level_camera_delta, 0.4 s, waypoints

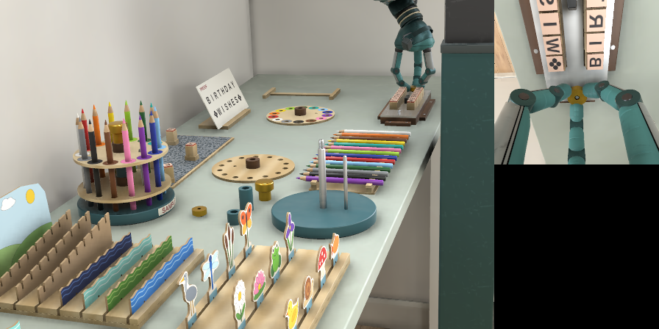R 391 478 2024, 0 100 -1, -61 0 79, 18, tips 0 -17 152, 15 9 152, -15 9 152. Base. Camera 515, -2 31 95, 100 6 0

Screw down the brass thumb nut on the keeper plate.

R500500500500501500486t500524486i468483476m533482474 B500500499
